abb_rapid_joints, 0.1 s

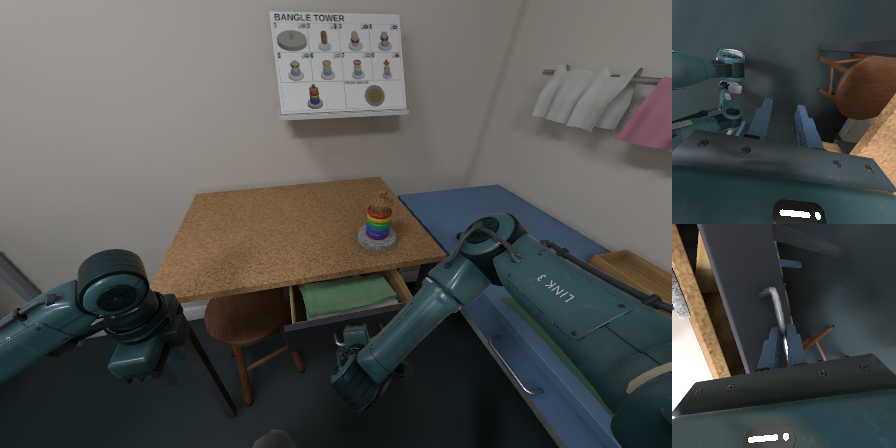R joints 79 18 -134 109 -155 88 37, 431 -150 728, 67 -30 -67, -71 0 -71, 10. L joints 49 48 -54 121 68 -107 152, 376 205 865, 0 2 -100, 100 0 0, 32. Torso joints 359. Base. Head -12 35. Camera 115 -18 1304, 80 -17 -57, -21 -98 0
T_ROB_R: MoveAbsJ [79.1,17.5,-134.1,109.1,-155.2,87.8,37.2], vmax, fine, tool0;
T_ROB_R: g_MoveTo 9.9;
T_ROB_L: MoveAbsJ [49.1,48.0,-54.2,121.4,68.4,-106.7,151.9], vmax, fine, tool0;
T_ROB_L: g_MoveTo 32.4;
Set_torso [359.0];
Set_base [0.0,0.0,0.0];
Set_head [-11.9,34.9];

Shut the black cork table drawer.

T_ROB_R: MoveAbsJ [79.3,17.9,-133.7,108.2,-154.9,86.7,36.9], vmax, fine, tool0;
T_ROB_R: g_MoveTo 7.1;
Set_base [0.1,-0.1,0.0];
Set_head [-11.9,35.0];
